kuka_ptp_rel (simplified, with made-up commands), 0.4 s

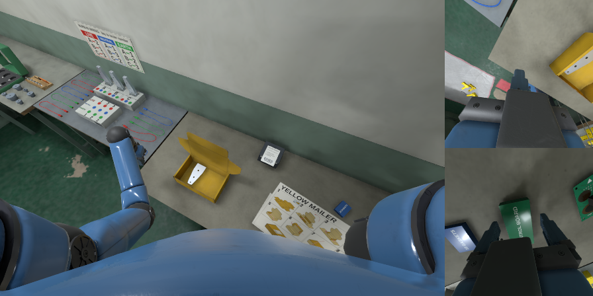R joints 79 33 34 -4 -63 -22, 164 -730 33, -5 -8 -100, -82 -57 9, 88. L joints 22 14 91 0 -105 -26, 490 384 179, 0 1 -100, -7 -100 -1, 0. Torso joints 833. Base. Camera 98 -2 944, 52 -2 -86, -3 -100 0

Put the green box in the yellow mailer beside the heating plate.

R: PTP_REL {A1 0.28, A2 0.69, A3 -3.68, A4 -0.10, A5 2.94, A6 -0.04}
R: GRIP(55.6)
